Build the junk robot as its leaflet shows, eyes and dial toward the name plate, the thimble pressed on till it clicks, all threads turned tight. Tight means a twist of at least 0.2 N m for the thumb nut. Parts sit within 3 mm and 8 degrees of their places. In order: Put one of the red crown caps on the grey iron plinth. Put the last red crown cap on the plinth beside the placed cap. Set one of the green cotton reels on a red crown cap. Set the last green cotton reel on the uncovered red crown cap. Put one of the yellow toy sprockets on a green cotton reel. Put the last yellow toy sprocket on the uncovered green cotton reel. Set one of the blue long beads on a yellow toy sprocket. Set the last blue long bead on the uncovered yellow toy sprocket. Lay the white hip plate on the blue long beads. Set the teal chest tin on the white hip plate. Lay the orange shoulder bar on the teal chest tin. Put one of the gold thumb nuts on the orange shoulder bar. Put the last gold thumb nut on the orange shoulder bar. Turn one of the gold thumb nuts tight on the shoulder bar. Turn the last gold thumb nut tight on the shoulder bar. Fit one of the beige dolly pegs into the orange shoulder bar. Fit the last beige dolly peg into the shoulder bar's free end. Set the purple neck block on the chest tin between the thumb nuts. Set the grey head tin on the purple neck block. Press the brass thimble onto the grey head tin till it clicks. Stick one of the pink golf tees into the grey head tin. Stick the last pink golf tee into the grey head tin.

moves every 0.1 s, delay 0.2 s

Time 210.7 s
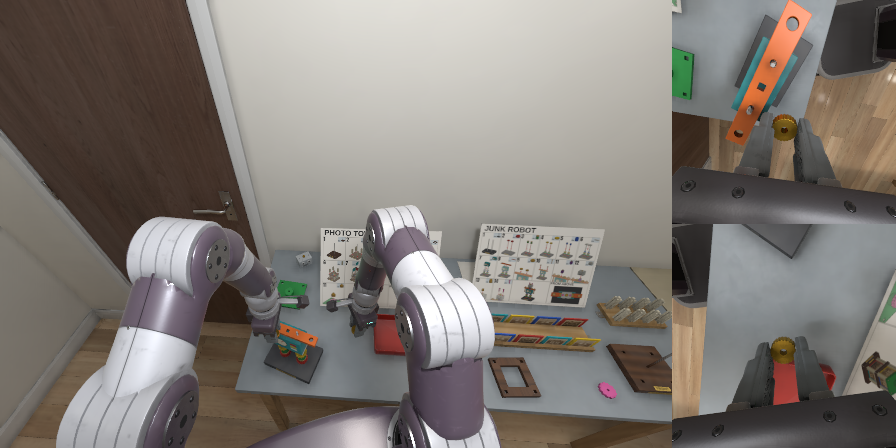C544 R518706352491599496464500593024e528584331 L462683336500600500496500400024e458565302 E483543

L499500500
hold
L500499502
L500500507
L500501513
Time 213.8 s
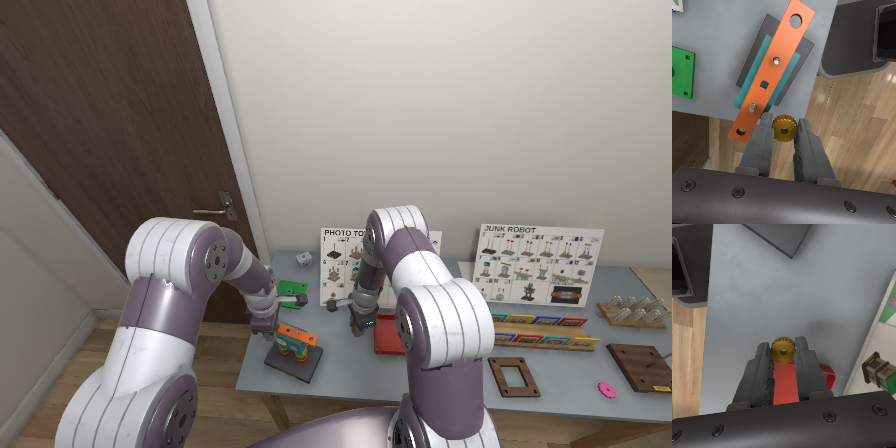C544 R518706352491599496464500593024e528584331 L461683337500600500496500400024e457565302 E483543

hold
hold
hold
L500499499
hold
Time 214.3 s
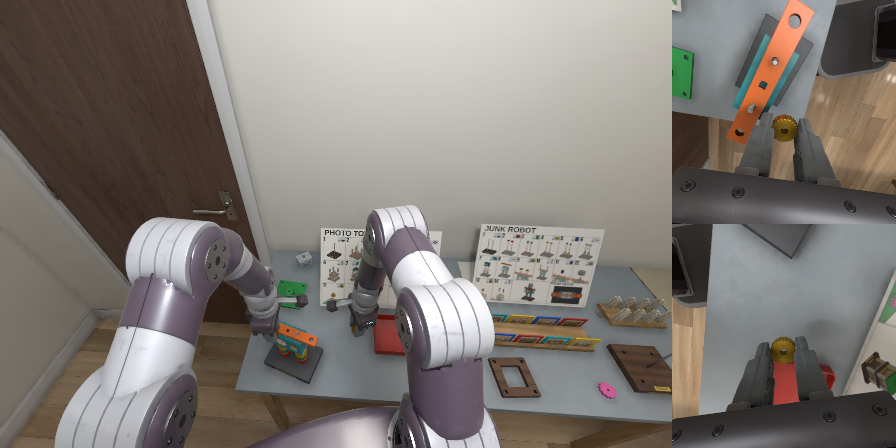C544 R518706352491599496464500593024e528584331 L461683337500600500496500400024e457565302 E483543

hold
L501500504
L501500510
L502501515
L502502518
L501504515
L501506511
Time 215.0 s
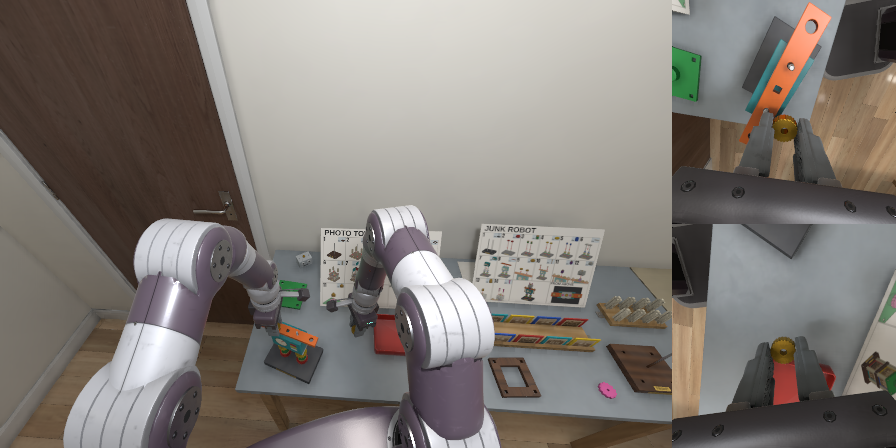C544 R518706352491599496464500593024e528584331 L462683342500600500496500400024e458567304 E483543

L501506505
L500505501
hold
hold
hold
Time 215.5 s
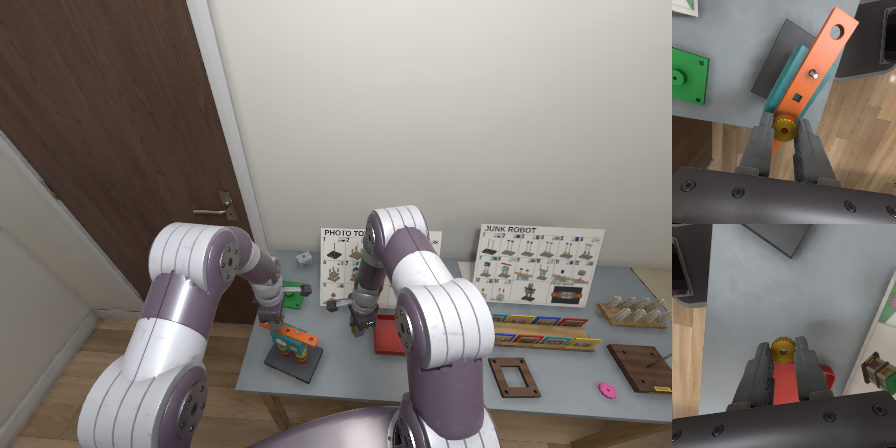C544 R518706352491599496464500593024e528584330 L463687346500600500496500400024e458572307 E483543

L499499499
hold
hold
L499499499
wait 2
L499502499
L499505499
L499505499
L499504499
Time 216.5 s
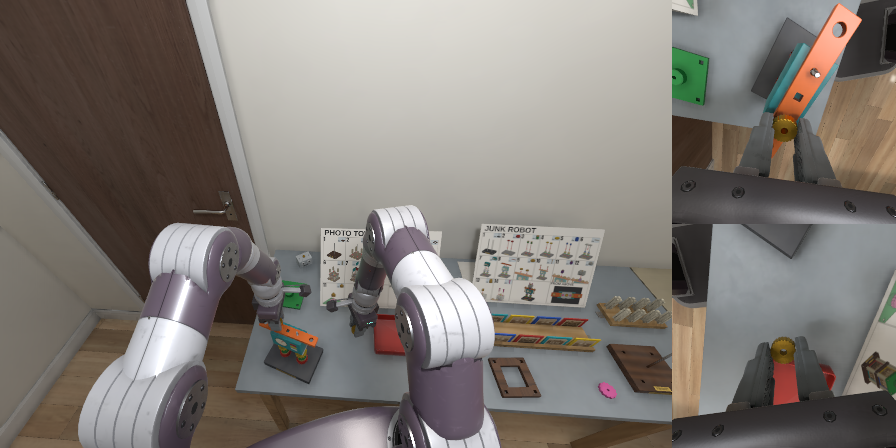C544 R518706352491599496464500593024e528584331 L462687347500600500496500400024e458573307 E483543

L499503498
hold
hold
L499496498
L499488497
